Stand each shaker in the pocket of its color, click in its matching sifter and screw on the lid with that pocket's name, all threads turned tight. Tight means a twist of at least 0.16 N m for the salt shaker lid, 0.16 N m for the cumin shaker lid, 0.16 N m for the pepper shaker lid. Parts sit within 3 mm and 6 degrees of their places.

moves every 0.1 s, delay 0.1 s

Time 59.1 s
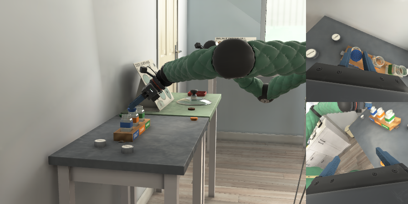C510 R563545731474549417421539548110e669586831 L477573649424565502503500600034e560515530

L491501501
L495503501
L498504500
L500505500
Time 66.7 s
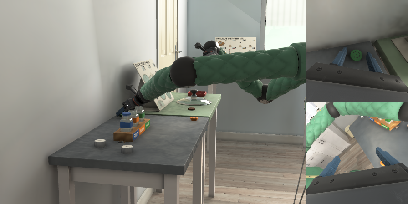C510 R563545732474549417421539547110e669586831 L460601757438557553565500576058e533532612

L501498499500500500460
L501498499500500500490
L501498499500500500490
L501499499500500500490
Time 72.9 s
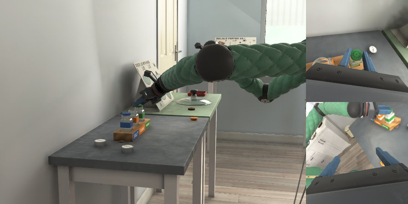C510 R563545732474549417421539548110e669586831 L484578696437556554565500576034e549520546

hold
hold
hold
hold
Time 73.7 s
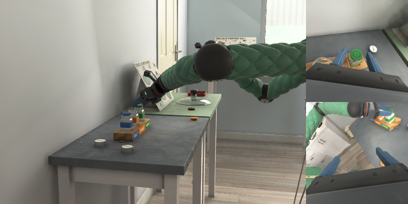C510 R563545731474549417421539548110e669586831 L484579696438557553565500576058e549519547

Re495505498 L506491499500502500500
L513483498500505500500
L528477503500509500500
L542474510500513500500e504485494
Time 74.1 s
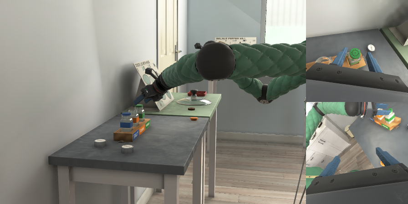C510 R563546731474549417421539547110e668587831 L487575695440557556569500573058e550518545

L550481517499515500500e501487499
L552491523499515499500e496492508
L554499528500515499500e493495512
L552503529500516500500e491497516
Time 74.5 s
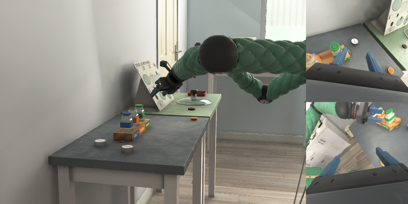C510 R563545732474549417421539548110e668587831 L508568703454558567583500556058e552513543

L551508529499516500500e489500520
L551509531500515499500e487500524
L550513531500515499500e486502527
L548515531500516500500e485503530
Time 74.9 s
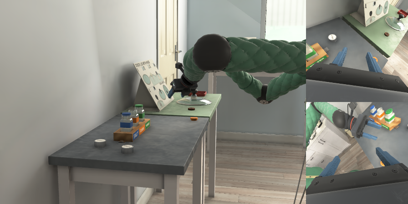C510 R563546731474549417421539548110e668587831 L530572715470558576593500537058e548512549

L547520531500516500500e484503534
L543523529500514500500
L532524523499510500500
L520520516
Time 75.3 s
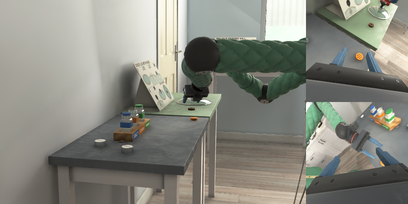C510 R563546732474549417421539547110e669586831 L549582728487558580599500516058e542515562

L510512509
L504506503
hold
hold
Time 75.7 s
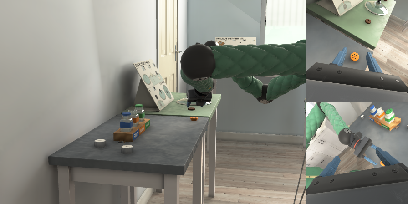C510 R563545732474549417421539547110e669586831 L552587732488559580599500514058e540520567

hold
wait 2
L500499499
L500499498
hold
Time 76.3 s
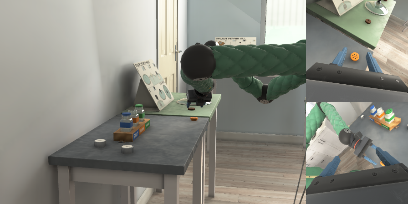C510 R563545732474549417421539548110e669586831 L552587731489559580599500514058e540521567

hold
L501499500500501500500
hold
hold
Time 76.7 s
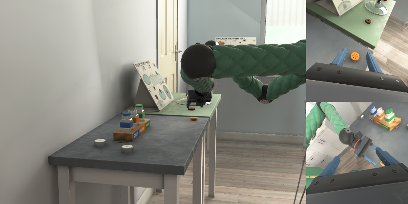C510 R563545732474549417421539548110e669586831 L552587731489559580599500513058e540520567

hold
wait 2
L502506502
L502514505e496512511
L501523508e496520514
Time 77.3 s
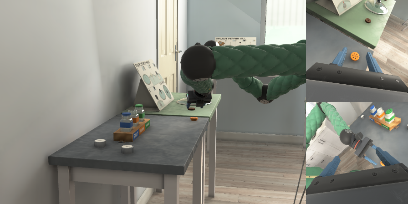C510 R563545732474549417421539548110e669586831 L552589732489559580599500513058e540521567

L501526509e496522515
L501523507e497520512
L501518503e498516507
L500508502e499510507
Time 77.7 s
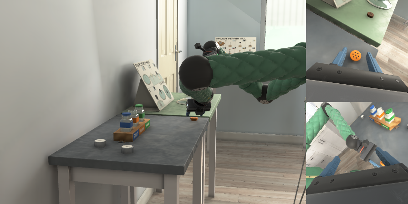C510 R563546732474549417421539547110e669587831 L552599735489559580599500513058e539529572

L501504501e499506504
Le499502504
hold
hold
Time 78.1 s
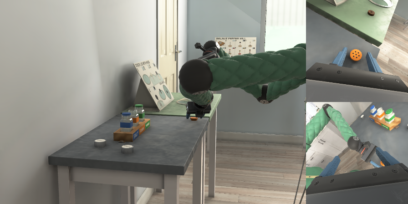C510 R563545732474549417421539547110e668587831 L552601736489559580599500513058e539532572

L500498500500500500460
L501498499500500500460
L501499499500500500460
L501499499500500500460
L501499500500500500490
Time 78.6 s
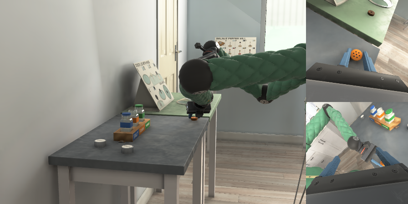C510 R563545732474549417421539547110e668587831 L552601736489559580599500513034e539532572

L501499500500500500490
L501499500500500500490
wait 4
L498491497500498500500e500496501
L494483493501497500500e501490495
L485475483501494500500e504485484
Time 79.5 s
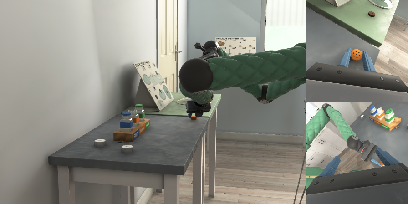C510 R563545732474549417421539547110e669586831 L551599735488559580599500515034e539532572

L477472472500491500500e508483475
L470470465500489500500e511482469
Re498501498 L468475463500489500500
L466478461500489500500
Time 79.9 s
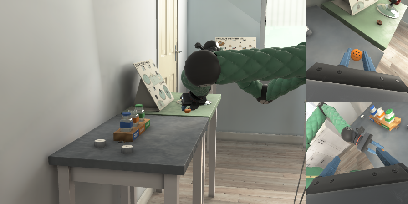C510 R563546732474549417421539547110e668587831 L540588723477558578596500528034e543525561

L466478462500489500500
L466483461499489500500
L465482462500489501500e515491474
L464483462500489500500
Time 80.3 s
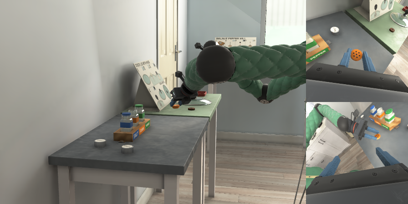C510 R563545732474549417421539548110e669587831 L525580706465559573590500543034e550521545

L464483461500489500500
L465485460500489500500e515497479
L463486460500488501500e514496480
L463487461499488501500e512498484
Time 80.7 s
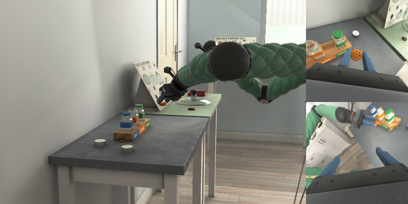C510 R563545731474549417421539548110e668587831 L509574690454558567582499557034e558518533

L463489462499489500500e510499488
L462492462500489500500e510499487
L463495465500490500500e506499493
L470502474e502502498
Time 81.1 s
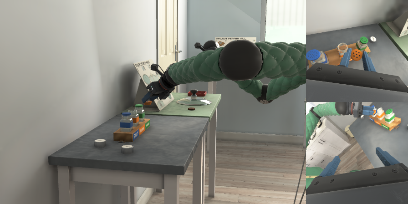C510 R563545731474549417421539548110e668587831 L492570673444559558572500570034e564516524

L479505485e499503501
L488505493500499501500e496503505
L496502498
hold
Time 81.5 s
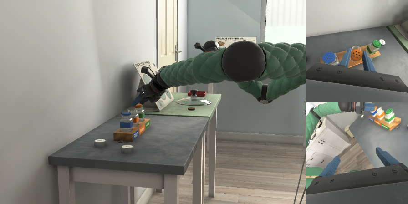C510 R563545731474549417421539548110e668587831 L483573667441559556569500572034e566517522

L502499501
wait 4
L502498501
L502497501
hold
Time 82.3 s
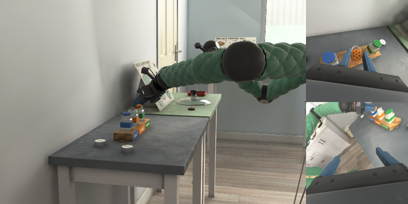C510 R563545731474549417421539548110e668587831 L483573667441559556569500572034e566517522

hold
hold
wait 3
L497499505
L492499510
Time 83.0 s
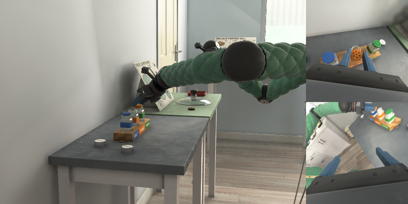C510 R563545731474549417421539548110e668587831 L483573668441558556569500572034e566517522

L490500512
L491500510
L493501507
L496502505
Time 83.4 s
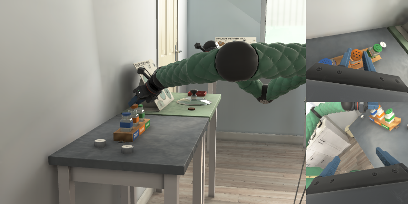C510 R563546732474549417421539548110e668587831 L479574672441559556569500572034e562517527

L499504503
L501505501
L502505500
L502505501
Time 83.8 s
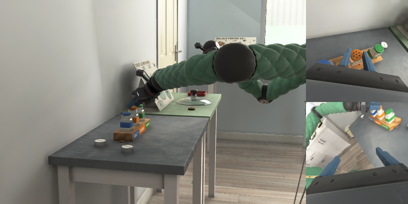C510 R563545731474549417421539548110e668587831 L478576673441559556569500572034e561518528

L501505501
L501505501e495500506
L502507500
L502509501
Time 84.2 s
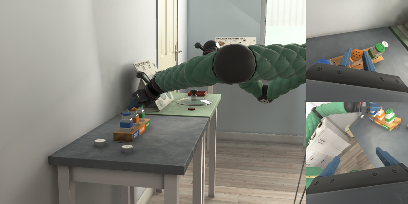C510 R563545731474549417421539548110e669586831 L478578673441558556569500572034e561519529

L501509501
hold
hold
L502505501
L502502501499500498524
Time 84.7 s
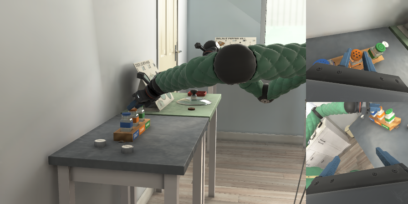C510 R563545731474549417421539548110e669586831 L478578673440557556569501573034e561519529

hold
L502501501
hold
L502496500
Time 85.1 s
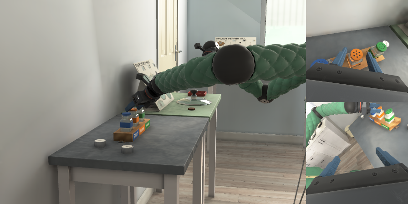C510 R563546731474549417421539548110e669586831 L478579673441558556569500572058e560519529

hold
hold
hold
L504491496500498500500
L507483490500496499500
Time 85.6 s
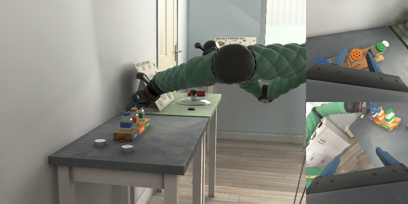C510 R563545731474549417421539548110e669586831 L478579673441559556569500572058e560519529

L509477475500492499500
L510476462500487499500e517496480
L509481450499485499500e522498475
L507489447499485499500e523502476
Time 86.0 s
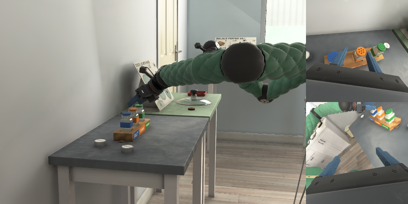C510 R563545731474549417421539547110e669586831 L481571662436559548560499580058e567518521

L504498445499485499500e524502476
L502503445499485500508e523505478
L501506444500484499500e523505480
L501510444500484499500
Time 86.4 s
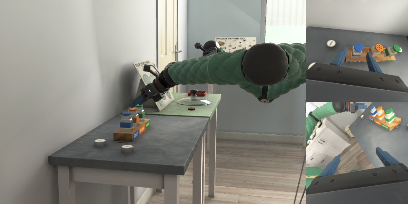C510 R563545731474549417421539548110e669586831 L482569639427561533541500591066e579518509

L500514445499484499500
L499516446499485499500
L497521448499485499500
L497523454499486499500
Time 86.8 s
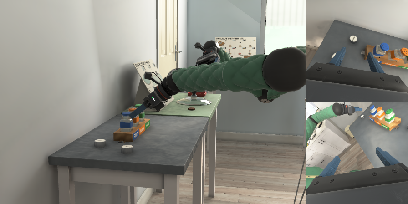C510 R563545731474549417421539548110e669586831 L482576615423562515519499598066e590521500

L497523466499490500500
L497519479
L498513490500498500500
L500505498
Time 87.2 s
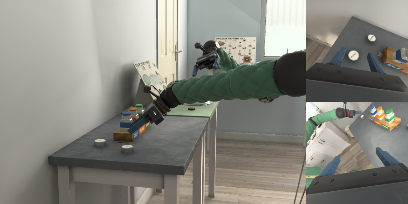C510 R563545731474549417421539548110e669586831 L480586600422562504505500600066e594523497

hold
L501498500
L501498500
hold
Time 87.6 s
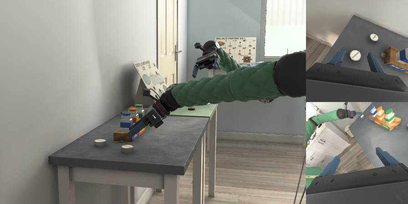C510 R563545731474549417421539548110e669586831 L479588599422563503504500600066e594523497

L501499501
L499505501
L497513502
L494522502e485502510
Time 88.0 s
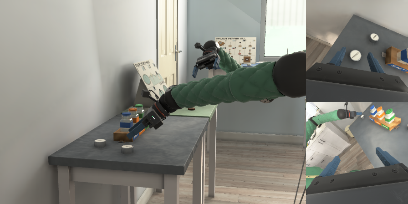C510 R563545731474549417421539548110e669586831 L479590599422563503504500600066e594523498

L494526501e484503511
L495522501e486503510
L497516500
L499507501
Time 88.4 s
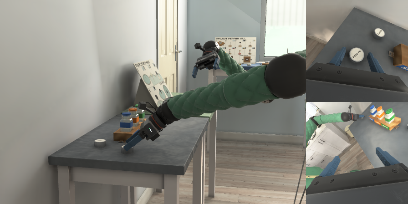C510 R563546731474549417421539548110e669586831 L476600600422563503504500600066e590525500

L500503501
hold
hold
L501498500500500500460
L501498500500500500460
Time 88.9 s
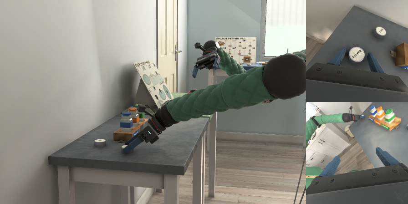C510 R563545731474549417421539548110e669586831 L475602600422563503504500600066e588525501

L502498500500500500460
L502498500500500500460
L501498500500500500490
L501498501500500500490
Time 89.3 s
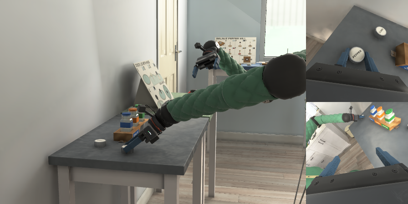C510 R563545731474549417421539548110e669586831 L476602600422563503504500600044e589525501

L501498501499500500490
hold
hold
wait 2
L502490504
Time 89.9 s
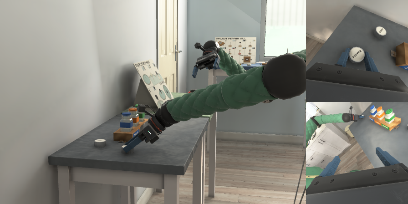C510 R563545731474549417421539548110e669586831 L475602600422563503504500600044e588525501

L504481510
L507472523500501501500
L510467537
L512467545500501500500e474494520
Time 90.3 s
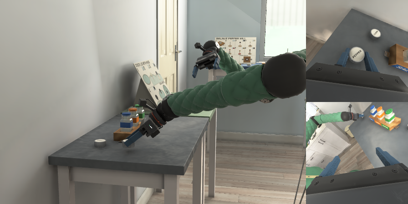C510 R563545731474549417421539548110e669586831 L477596605422563503504500600044e587524502

L513470548e471493524
L513472550500501500500e468494528
L513474551e467494530
L513476552500501500500e466494534
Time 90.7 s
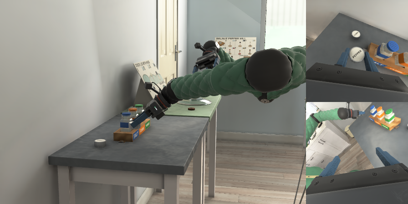C510 R563545732474549417421539548110e669586831 L482583624422563504506500600044e577521510

L513478551500501500500e467494534
L513479553e465495540
L512481553500501500500e466493541
L511482555e466494544
